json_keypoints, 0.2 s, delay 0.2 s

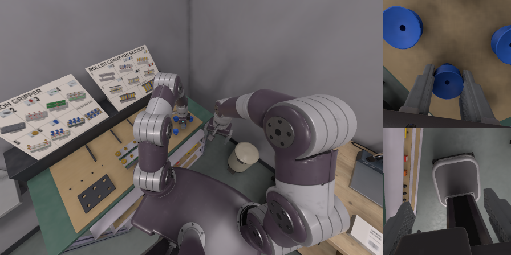R 348 36 1062, 0 0 -100, 0 -100 0, 94. L 462 278 890, -1 0 -100, 92 39 -1, 35. Base. Camera 8 28 1632, 51 21 -83, 38 -92 0
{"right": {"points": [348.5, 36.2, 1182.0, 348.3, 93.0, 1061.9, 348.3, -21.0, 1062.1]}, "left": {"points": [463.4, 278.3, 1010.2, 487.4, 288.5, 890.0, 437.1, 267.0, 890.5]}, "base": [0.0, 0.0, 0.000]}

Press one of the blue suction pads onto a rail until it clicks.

{"right": {"points": [348.5, 36.5, 1181.9, 348.4, 93.3, 1061.8, 348.4, -20.7, 1062.0]}, "left": {"points": [447.0, 289.2, 1067.4, 455.3, 292.7, 947.4, 436.9, 284.9, 947.5]}, "base": [0.2, -0.1, 0.000]}
